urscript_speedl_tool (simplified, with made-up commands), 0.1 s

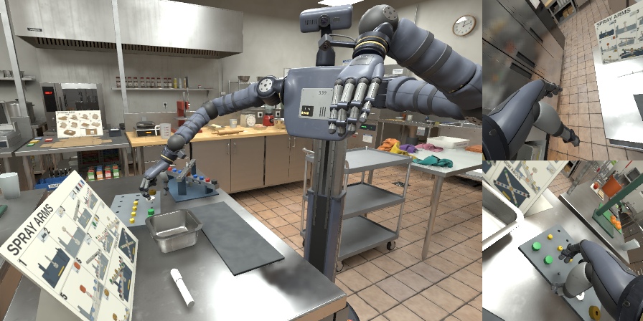R -339 407 988, 1 100 0, -83 1 -56, 51, tips 15 13 124, 24 79 126, 6 80 125, -10 40 66, -21 39 60. L 205 64 517, 0 100 0, 60 0 80, 96, tips 15 12 123, 21 -106 124, 4 -106 125, -13 -107 122, -28 -104 102. Base. Camera 1392, 0 26 97, 100 -1 0

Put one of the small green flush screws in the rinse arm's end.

right: speedl(in_tool([0.028, 0.025, 0.010, -0.03, 0.01, -0.03]), a=5)
right: rq_move(119)
right: set_thumb([0.000, 0.000, 0.000])
right: set_index([0.000, 0.000, 0.000])
right: set_middle([0.000, 0.000, 0.000])
right: set_ring([0.000, 0.000, 0.000])
right: set_little([0.000, 0.000, 0.000])
left: speedl(in_tool([0.000, 0.000, 0.000, 0.00, 0.00, 0.00]), a=5)
left: rq_move(0)
left: set_thumb([0.000, 0.000, 0.000])
left: set_index([0.000, 0.000, 0.000])
left: set_middle([0.000, 0.000, 0.000])
left: set_ring([0.000, 0.000, 0.000])
left: set_little([0.000, 0.000, 0.000])
set_base([0.000, 0.000, 0.00])
